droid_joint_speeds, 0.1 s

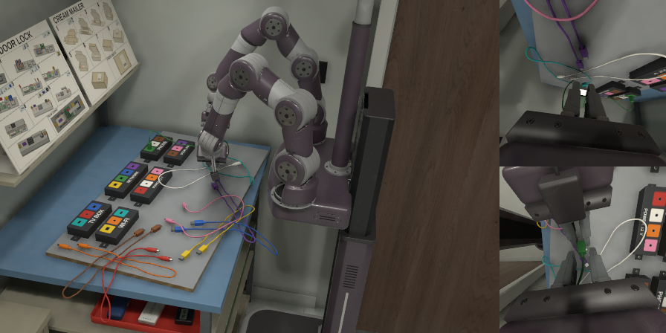R joints -5 13 15 120 32 36 59, 366 -93 168, -3 31 -95, 99 17 2, 27. L joints -20 8 45 108 98 35 -151, 360 -59 129, 12 -65 -75, 98 18 0, 15. Torso joints 753. Base. Camera -18 1512 1074, 14 -85 -51, -98 -19 6

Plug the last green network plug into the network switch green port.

[-0.05, 0.06, 0.13, 0.01, 0.18, -0.23, -0.18, 0.72, 0.00, -0.01, 0.01, 0.01, 0.01, 0.00, -0.01, 0.95, 0.000, 0.000, 0.000, 0.00]
